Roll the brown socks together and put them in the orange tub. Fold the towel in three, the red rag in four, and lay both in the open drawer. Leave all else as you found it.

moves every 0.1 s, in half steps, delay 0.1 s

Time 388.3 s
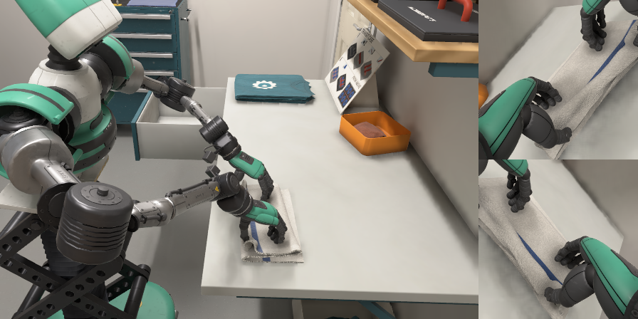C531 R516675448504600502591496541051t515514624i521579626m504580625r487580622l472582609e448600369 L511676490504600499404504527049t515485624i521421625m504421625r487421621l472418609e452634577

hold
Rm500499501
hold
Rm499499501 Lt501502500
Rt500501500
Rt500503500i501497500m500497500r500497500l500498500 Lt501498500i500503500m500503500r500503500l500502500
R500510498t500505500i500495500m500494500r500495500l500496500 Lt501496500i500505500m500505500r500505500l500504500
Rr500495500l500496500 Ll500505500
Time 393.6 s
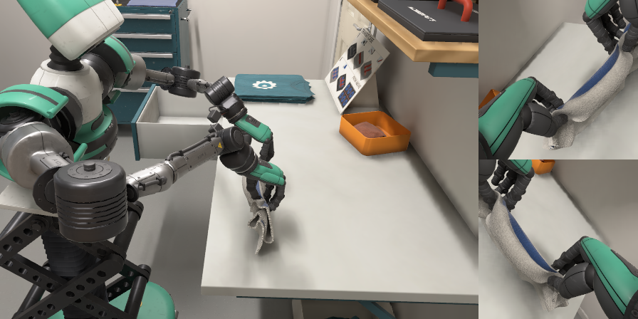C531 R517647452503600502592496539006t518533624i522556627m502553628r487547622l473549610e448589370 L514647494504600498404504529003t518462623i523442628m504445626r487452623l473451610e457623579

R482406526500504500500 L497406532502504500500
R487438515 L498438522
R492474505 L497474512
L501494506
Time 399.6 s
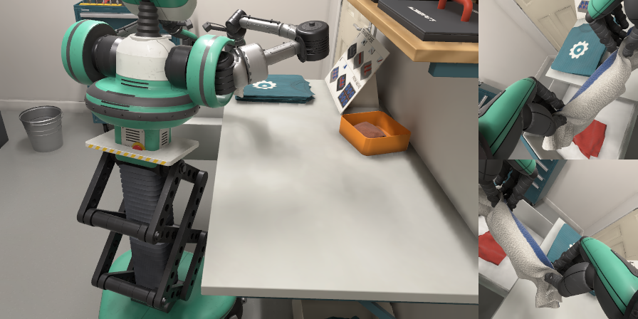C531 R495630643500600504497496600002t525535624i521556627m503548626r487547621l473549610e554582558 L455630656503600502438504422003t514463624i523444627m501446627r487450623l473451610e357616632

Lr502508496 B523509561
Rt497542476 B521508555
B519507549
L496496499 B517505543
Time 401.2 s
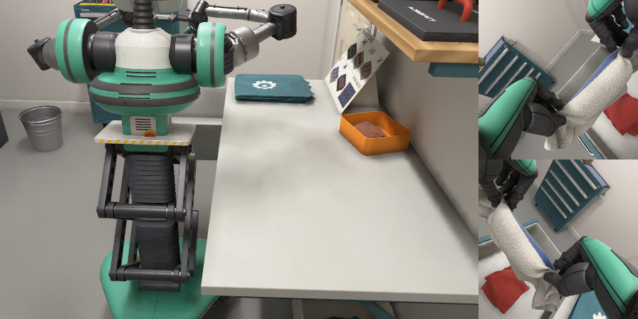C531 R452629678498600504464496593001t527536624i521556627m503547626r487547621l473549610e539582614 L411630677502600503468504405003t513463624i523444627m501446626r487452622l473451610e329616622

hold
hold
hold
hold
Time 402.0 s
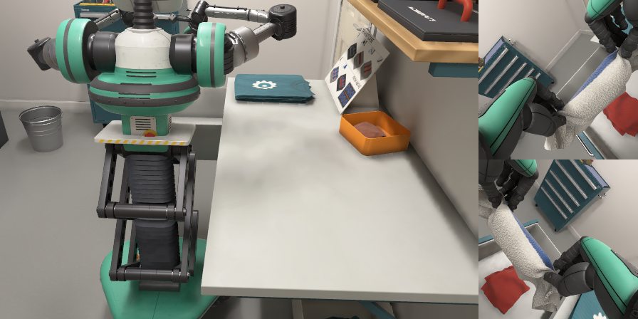C531 R452630678498600504464496593001t527536624i521556627m503547626r487547621l473549610e539582614 L411630677502600503468504405003t513463624i523444627m501446626r487452622l473451610e329616622

hold
hold
hold
hold
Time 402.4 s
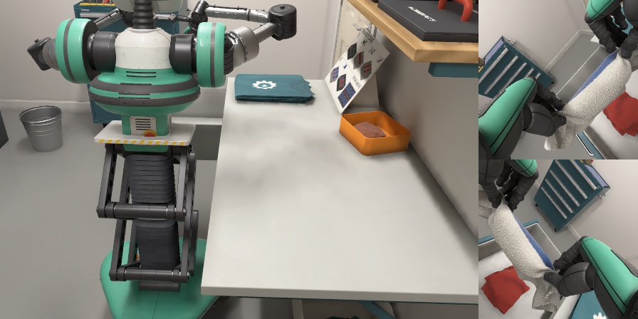C531 R452630678498600504464496593001t527536624i521556627m503547626r487547621l473549610e539582614 L411630677502600503468504405003t513463624i523444627m501446626r487452622l473451610e329616622

hold
hold
hold
R515518535500502500500 L511518537504500502500
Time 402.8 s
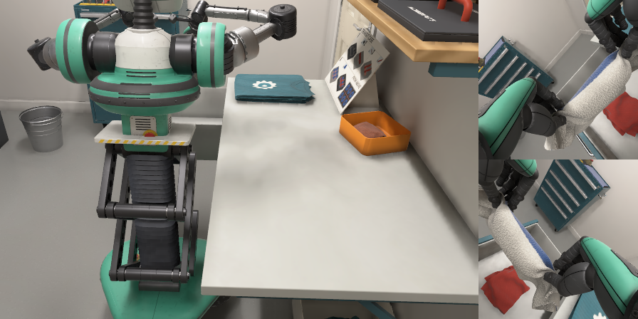C531 R452630678498600504464496593001t527536624i521556627m503547626r487547621l473549610e539582614 L411630677502600503468504405003t513463624i523444627m501446626r487452622l473451610e329616622

R528538572500504498500 L526538574510502501500
R536552591 L536552593512504501500
R536552593500504500500e480520524 L536552595512504501500
R536552591500504500500e478518524 L534550593514502501500
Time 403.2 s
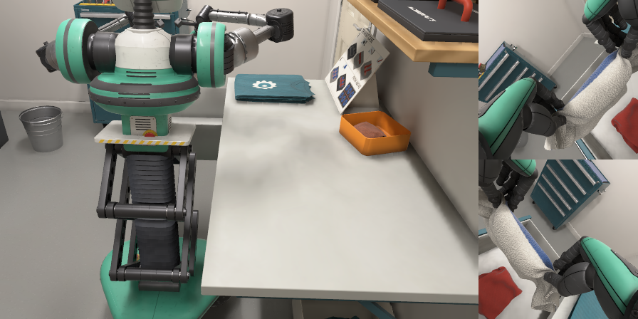C531 R457637692499600503465497594001t527536624i521556627m503547626r487547621l473549610e537585616 L416638691501600509466509407003t513463624i523444627m501446627r487452622l473451610e334619625

R534550587502504498500 L534548591516502503500
R531552586502504498500 L532552590516502503500
R531558584502504498500 L531558586514502501500
R524574572500504498500 L524574572514500501500
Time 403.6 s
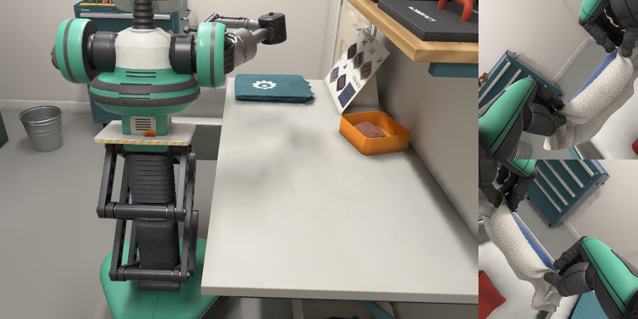C531 R463646707500600503467497594001t527536624i521556627m503547626r487547621l473549610e531590622 L422647708500599517464516408003t513463624i523444627m501446627r487452622l473451610e345622630

R517588557502506496500e460536530 L517588557514498503500e536526503
R510598545501506494500e456540528 L510600543514496505500e532530499
R508600542501504494500e452546526 L507600540514494505500
R505604536502504496500e452552522 L505602534512496503500
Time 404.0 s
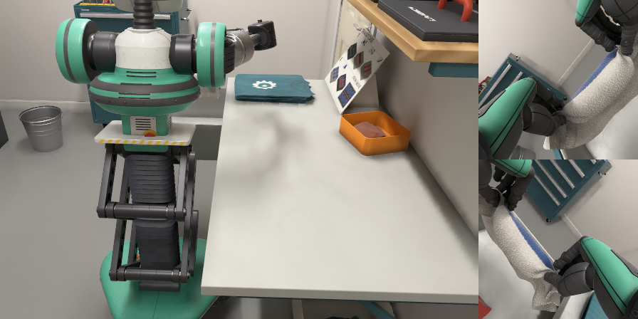C531 R467663720503600503470498595001t526536624i521556627m503547626r487547621l473549610e523597628 L426664721498597525464523409003t513463624i523444627m501446627r487452622l473451610e353627632

R505598530502504496500e451550518 L504596528510496503500
R504590520e457548512 L502592518
R503584512e462546507 L501584510
R503580506 L498580504
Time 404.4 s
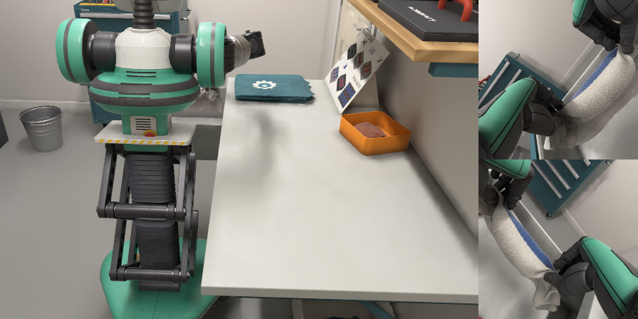C531 R468684726505600503472499596001t526536624i521556627m503547626r487547621l473549610e513608632 L427684727496595530466527410002t513463624i523444627m501446627r487452622l473451610e361634630

R502580502 L498580500
R501572494500500500500 L499572494500500500500
R500568482496500500500 L498568482496500500500
R502562472494502501500 L498562472496500500500
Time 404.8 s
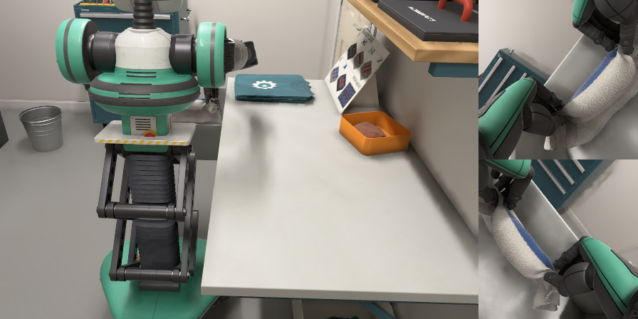C531 R468700726505600502472499596001t526536624i521556627m503547626r487547621l473549610e507617632 L427700728496595530466527410002t513463624i523444627m501446627r487452622l473451610e368639628

R501560466494502499500 L497558466494500501500
R501552462492500499500 L499550462492500501500
R499544460490500499500 L499544460490498501500
R500536458488500499500e508504495 L498538458488498499500
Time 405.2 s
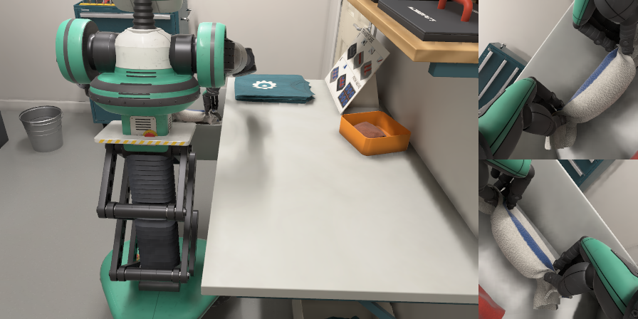C531 R468713719505600497472505596001t526535624i521556627m503547626r487547621l473549610e505623631 L427713720496597525466522409002t513463624i523444627m501446627r487452622l473451610e369643625

R500532456488500501500e510502495 L496532456488500499500
R500530456488500501500 L496530456488500501500
R498528456488500501500 L497530460488500501500
R502518472492500499500 L500520472t508456474
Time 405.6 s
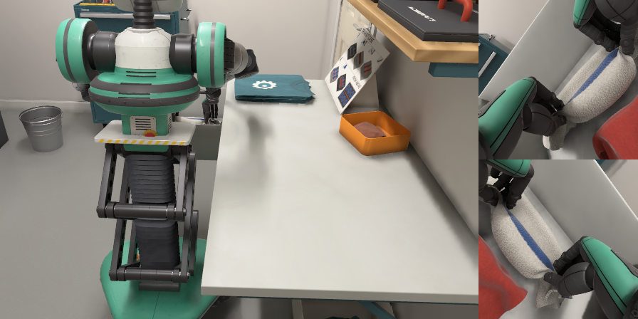C531 R467720710505599489472512595001t526535624i521556627m503547626r487547621l473549610e507625629 L427720711495599517466514407003t514463624i523444627m501447627r487452622l473451610e366646622

hold
hold
R500500500498502500500
hold
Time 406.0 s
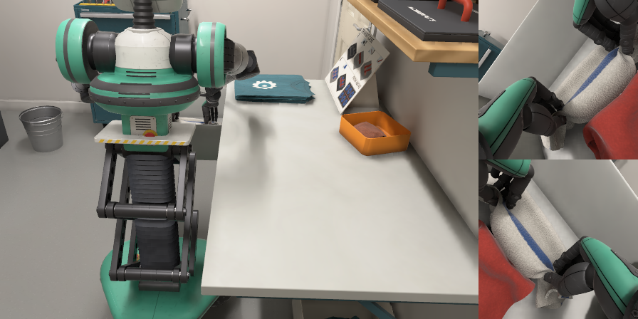C531 R468722707505599487472514595001t526535624i521556627m503547625r487547621l473549610e508625629 L427722708496599514466512407003t514463624i523444627m501447626r487452622l473451610e365647621

hold
R501500506500498500500t496542478m502489493r500501500l499500500 L499502506498500500500t507457476i495531485
R501504510502498502500t493529487i499481492m501499497r499509502l498506501 L499504510t505471486i497518492m503506495r500496499l498493501
R501506512502498504500t490501499i500507500m500518501r499522502l497522502 L499504514498502498500t502501498i498494499m503486499r498476502l497478502
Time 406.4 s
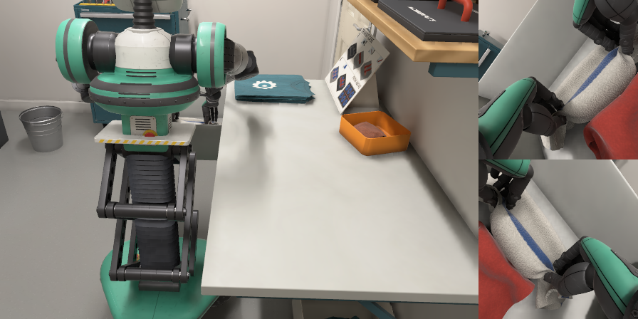C531 R467722708505599486471514595001t526535624i521556627m504547626r487547621l472549610e507626629 L427722709496599514466511407003t514463624i523444627m501447626r487452622l472451610e366647621

R503506510t488478501i498521500m500532500r500529501l499531500 L499504512t501523500i499477499m502476500r500469501l499470500
R499504506t485473501i495525498m501529500r500526499 L501504508498502498500t501528500i499476499m502476499r500472499
R498502504t490473499i496523496m501519498r501516498 L500504504t501529500i499476497m502481499r502486498
R498500504t496487499i498513497m500510499r501508499l502508499 Lt500511500i499490499m501491499r501493498l502492499
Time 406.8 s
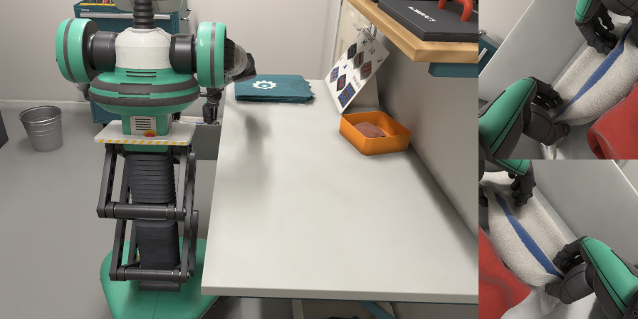C531 R468724710503599487471513595038t517520625i521573627m504574626r487575623l470577611e505628628 L427723711497599513465511407038t515479624i521427627m503425626r486424623l471423611e368646623

Rt500498499i499507498m500506499 L500500502t500501500i500497499m501498500
R500500502t502503500m500502500 L502500502m500501500l501496499
R500502502t502506500i501497500m500498500r500496500l501496499 Li500502500
R500502502t502511500i501492501m500496500r500495500l500494500 L500500502
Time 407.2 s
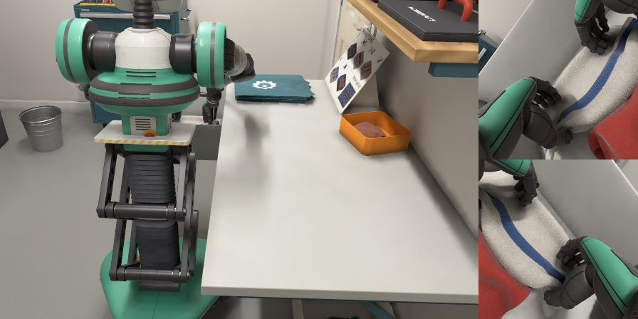C531 R468724710503599487471513595061t514509624i520586624m504584625r488582622l472585610e505628629 L427724711497599512465510407058t515490624i521417625m504417625r487417621l472416610e369646623

Rt501515499i501489501m500495500r500495500
R500500502t501510499m500496500r500496500l500497500 L500500504
R498502502t500504500m500496500r500495500l500496500
R498502502i500497500m500496500r500494500l500494500 L500500502
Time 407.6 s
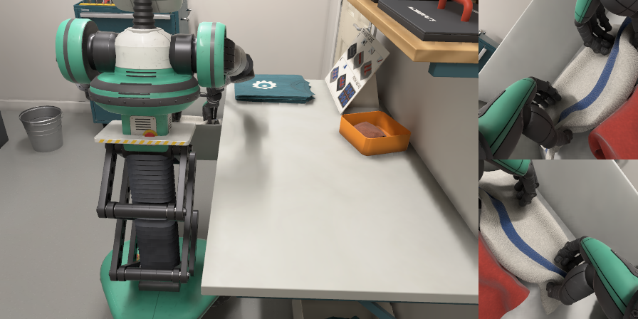C531 R468724711503599487471513595039t516523623i521576625m504578625r488577622l473578609e504628629 L427724712497599512465510407056t515489624i521418625m504418625r487417621l472415609e369646623

R500502502t500498500m500496500r500494500l500495500 L500502502
Rt500499500l500496500
Rr500497500l500497500 L500500502
R500500502t500499500
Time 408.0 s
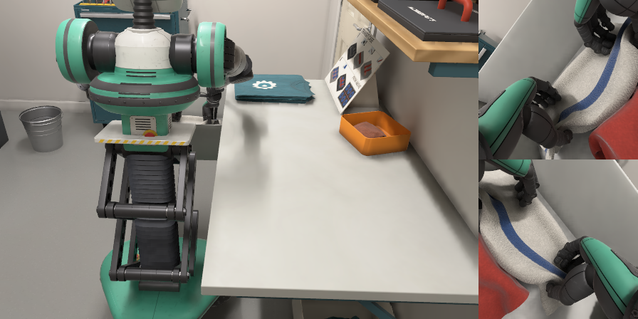C531 R468724711503599487471513595038t516521624i521574625m504574625r488571622l472573609e503629629 L427724712497599512465510407056t515489624i521418625m504418625r487417621l472415609e370645623

Rm500499501 L500498502
hold
R500496502t500499501 L500496502
R500484500r500499500l500499500 L500484500e486492505
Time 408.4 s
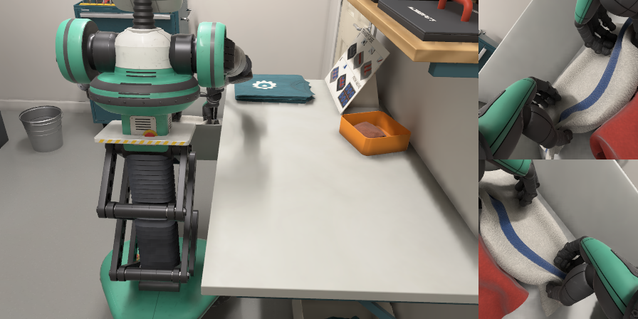C531 R468724712503599487471513595038t515520624i521573625m504573625r488569622l472571610e502629629 L427724713497599512465511407056t515489624i521418625m504418625r487417621l472415609e370645623

R500470498 L500470498
R502460498t500501500i500499501m500499500r500499500 L500460496
R500452498t500496500i500505501m500506500r500511500l500511500 L500454496
R500442496t500492500i500509500m500510500r500512500l501513500e537458505 L498442498
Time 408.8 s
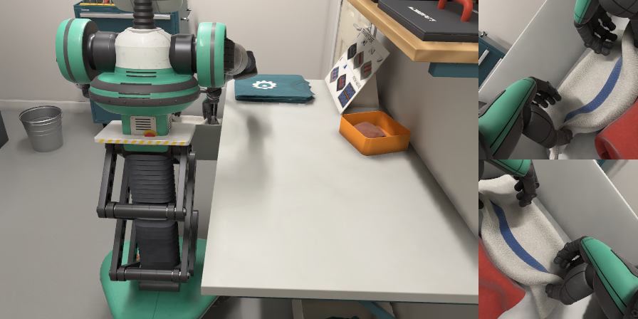C531 R468718711504599487471513595038t515520625i521573625m504572625r488568622l472570610e506626629 L427718712497599512465511407056t515489624i521418625m504418625r487417621l472415609e367644624

R499432494r500512500e540452503 L500432496
R499424494r500507499l500506499e540450499 L499426494
R499418490500498500500e540452495 L499420490
R498412482504498502500t500499500e547448490 L495412484
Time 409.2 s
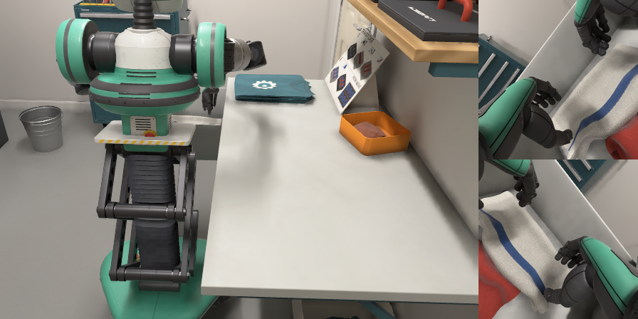C531 R468704710503599488471513595055t515512625i521582625m504582626r488582622l473583609e514617630 L427704711497599513465511407056t515489624i521418625m504418625r487417621l472415609e360641625

R496406474506498503500l500501500 L490406477498502498500
R495400466508498503500 L485400469496502496500
R493394462508496503500 L483396465496504496500e448464500
R493394460510496503500 L483394463496504496500e450460500
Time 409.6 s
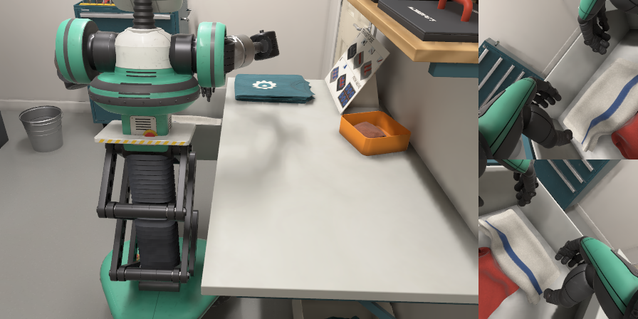C531 R467684705502600493469507595056t515511625i521582625m504583626r488583621l472585609e525606626 L424684706499599511464510407056t515489624i521418625m504418625r487417621l472415609e350636625

R493394460510496503500 L483394463496504496500e456462500
R493394460510498503500 L483394463494502497500e462464499
R495394460508498503500 L483394463494502497500
R493394460508496503500 L483394463496504496500
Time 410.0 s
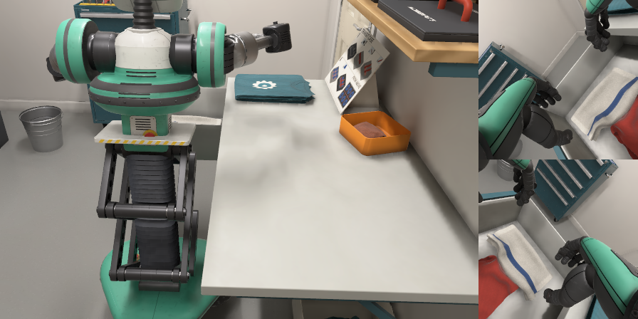C531 R465663697500600502467498595056t515511625i521582625m504583626r488583621l473585609e535597619 L421663698501600509462509408056t515489624i521418625m504418625r487417621l472415609e341628625

R493402464508496503500e525462470 L483402465496504496500
R496436476506498501500e518474478 L488436479
L495474492
hold
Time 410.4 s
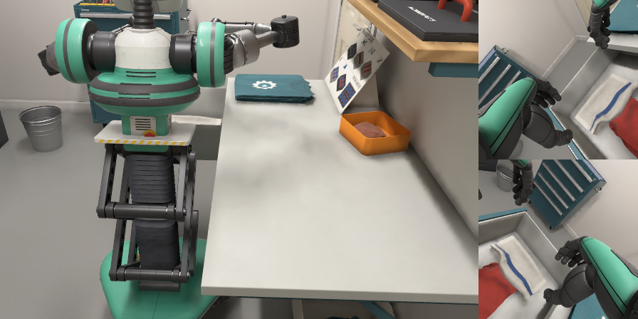C531 R464646691498600507466492594056t515511625i521582625m504583626r488583621l473585609e541590613 L418646692503600507460508409056t515489624i521418625m504418625r487417621l472415609e336622625

hold
hold
hold
R504532522496504498500t500506500i500494500m500494500r500494500l500494500 L512534519514496501500t500494500i500506500m500506500r500506500l500507500
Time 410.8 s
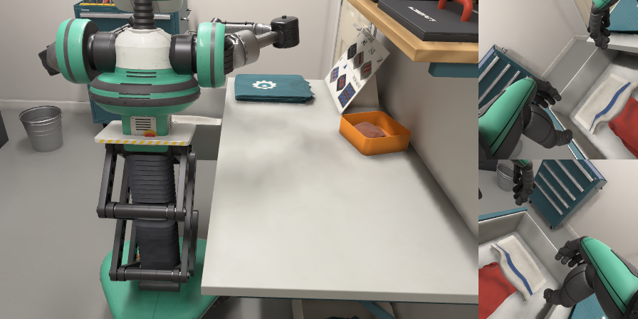C531 R464647691498600507466493594056t515511625i521582625m504583626r488583621l473585609e541590613 L418647693503600507460507409056t515489624i521418625m504418625r487417621l472415609e336622625

R508568545492508497500t500511500i500489500m500489500r500489500l500488500 L523570538528492504500t500489500i500511500m500511500r500511500l500512500
R511592557490510495500t500512500i500488500m500488500r500488500l500488500 L528592548535490505500t500488500i500512500m500512500r500512500l500513500
R509590555492510495500t500511500i500488500m500487500r500488500l500488500e457528540 L528592548534490503500t500489500i500512500m500512500r500512500l500513500e532546493
R506592546497510492500t500510500i500488500m500487500r500489500l500488500e455530538 L526594542526488504500t500490500i500512500m500512500r500512500l500512500e540544497
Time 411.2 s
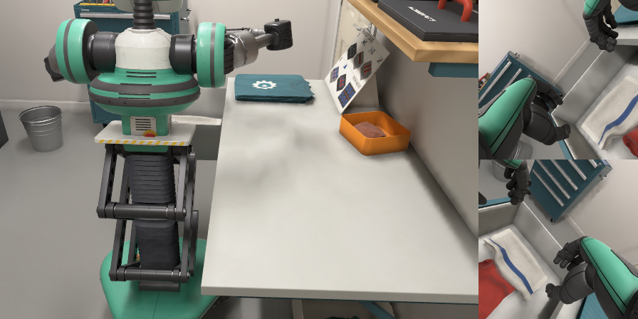C531 R466660700501600501471499596035t515522625i521571625m504572626r488572621l472573609e536594618 L422660701500597524465523409035t515479624i521429625m504429625r487428621l472428609e339628624

R499592540503512492500t500511500i500489500m500492500r500489500l500493500e455536534 L525596536518486502500t500490500i500510500m500510500r500511500l500505500e550544498
R497598536505512492500t500504500i500495500m500494500r500496500l500495500e453544532 L523598534514486503500t500491500i500505500m500505500r500505500l500505500
R495598537505512492500t500504500i500497500r500496500l500497500e448548531 L523600534512486503500t500496500i500503500m500503500r500503500
R497600532505512492500t500503499i500498499m500498499e446552527 L521602532512488503500t500500499
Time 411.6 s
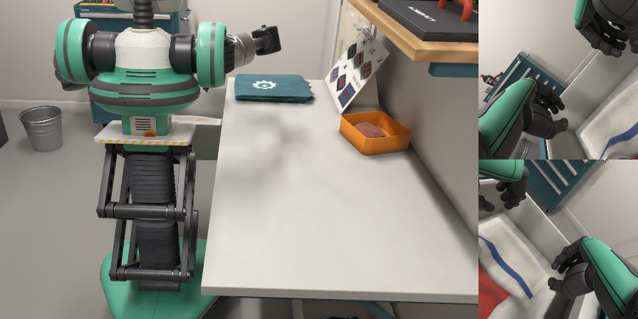C531 R466679708506600501478500598015t515531625i521561625m504561626r488562621l472564609e527601626 L427679709495593536473533410013t515467625i521440625m504439625r487439621l472437609e349637624

R495600531505510494500t501511496i500494498m500497498e444554521 L519600529510490503500t501495498i500505499m500503499
R496602522504506496500t500503499i500499500m500499499 L514602519508494503500t500499500i501500500m500501500
R495604514t500507498i500497499m500498499 L509604513504496502500t500495499i500502499m500501499
R495604510t501510497i499495498m500497499 L507606509t501491497i500504498m500502499
